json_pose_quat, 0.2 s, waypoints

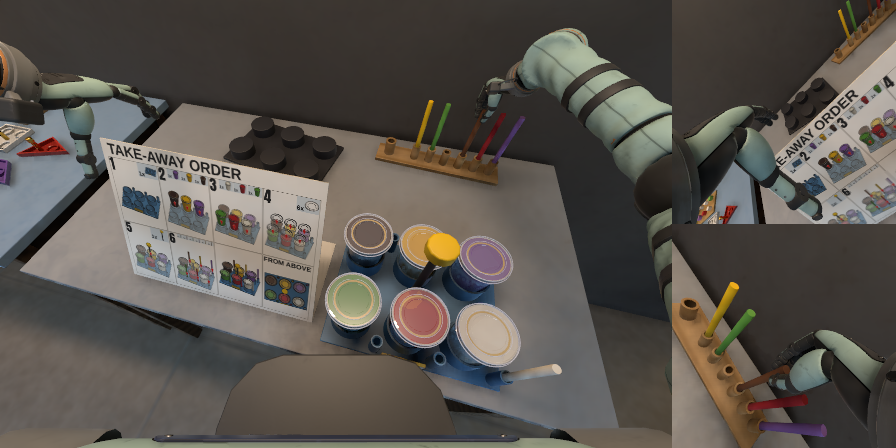R 691 -352 179, 0 0 -100, 100 0 0, 6, tips 13 29 105, 20 47 105, 5 49 106. L 417 294 325, 0 -1 -100, -97 24 0, 81, tips 13 24 95, 18 -102 96, 3 -103 97. Base. Head 0 52. Camera 110 0 583, 55 0 -83, 0 -100 0
{"right": {"position": [0.691, -0.352, 0.179], "rotation": [0.000, -0.707, -0.707, 0.001], "gripper": 0.006, "thumb": [0.013, 0.029, 0.105], "index": [0.020, 0.047, 0.105], "middle": [0.005, 0.049, 0.106]}, "left": {"position": [0.417, 0.294, 0.325], "rotation": [0.001, 0.616, -0.788, 0.002], "gripper": 0.081, "thumb": [0.013, 0.024, 0.095], "index": [0.018, -0.102, 0.096], "middle": [0.003, -0.103, 0.097]}, "base": [0.000, 0.000, 0.000], "head": [0.000, 0.900]}

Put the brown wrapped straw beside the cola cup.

{"right": {"position": [0.692, -0.352, 0.186], "gripper": 0.002, "thumb": [0.013, 0.031, 0.105], "index": [0.020, 0.046, 0.105], "middle": [0.005, 0.048, 0.105]}}
